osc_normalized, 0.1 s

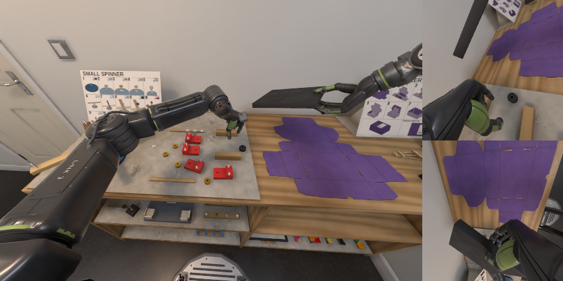R 583 -340 286, 60 76 -25, -16 -20 -97, 13, tips 15 30 124, 22 59 125, 3 58 125, -13 57 120, -27 60 109. L 577 -73 110, 0 0 -100, -71 71 0, 27, tips 15 -17 124, 15 -76 126, 7 -43 74, -10 -40 66, -21 -39 60. Base. Head 3 44. Camera 106 2 514, 72 4 -69, 5 -100 0

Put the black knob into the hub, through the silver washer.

[0.000, 0.000, 0.000, 0.000, 0.000, 0.000, 1.00, 0.000, 0.000, 0.000, 0.000, 0.000, 0.000, 0.000, 0.000, 0.000, 0.000, 0.000, 0.000, 0.000, 0.000, 0.000, 0.000, -0.100, -0.080, 0.000, 0.000, 0.000, 0.44, 0.000, 0.000, 0.000, 0.000, 0.000, 0.000, 0.000, 0.000, 0.000, 0.000, 0.000, 0.000, 0.000, 0.000, 0.000, 0.000, 0.000, 0.000, 0.000, 0.000]
